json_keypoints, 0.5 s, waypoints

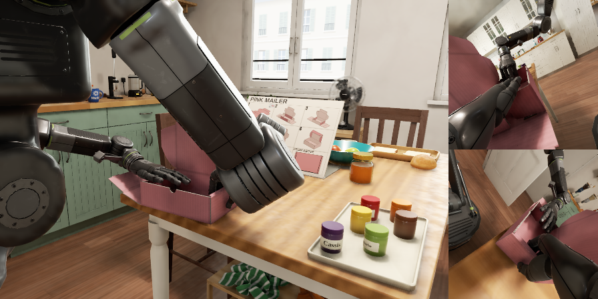R 451 -92 29, 17 1 -98, -22 97 -3, 6, tips 15 45 123, 21 66 124, 4 65 124, -12 63 121, -27 72 109. L 403 119 2, -8 -48 -87, -18 87 -46, 27, tips 49 -106 74, 26 -143 97, 4 -153 102, -18 -144 97, -39 -121 88. Base. Camera -186 -553 353, 78 58 -22, 60 -80 1
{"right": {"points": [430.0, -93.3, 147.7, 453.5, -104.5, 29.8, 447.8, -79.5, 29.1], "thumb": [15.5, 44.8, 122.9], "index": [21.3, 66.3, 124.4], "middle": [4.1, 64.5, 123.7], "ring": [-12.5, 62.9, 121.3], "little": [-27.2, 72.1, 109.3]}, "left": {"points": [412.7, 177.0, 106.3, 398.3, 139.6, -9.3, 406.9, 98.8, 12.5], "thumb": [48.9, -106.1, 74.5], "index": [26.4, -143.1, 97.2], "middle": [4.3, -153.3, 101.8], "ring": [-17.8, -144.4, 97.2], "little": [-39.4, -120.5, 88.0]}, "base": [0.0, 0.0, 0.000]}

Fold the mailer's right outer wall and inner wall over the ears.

{"right": {"points": [429.7, -91.8, 147.8, 452.6, -100.1, 29.8, 448.0, -80.1, 29.3], "thumb": [16.3, 52.0, 120.2], "index": [21.2, 64.6, 123.8], "middle": [4.1, 63.2, 123.3], "ring": [-12.5, 62.9, 121.2], "little": [-27.2, 72.3, 109.3]}, "left": {"points": [412.5, 177.1, 103.8, 390.8, 139.8, -10.8, 400.9, 97.3, 11.6], "thumb": [52.5, -103.8, 74.9], "index": [26.5, -143.1, 97.3], "middle": [4.3, -152.9, 101.6], "ring": [-17.9, -144.4, 97.1], "little": [-39.8, -122.8, 85.2]}, "base": [0.0, -0.1, 0.000]}
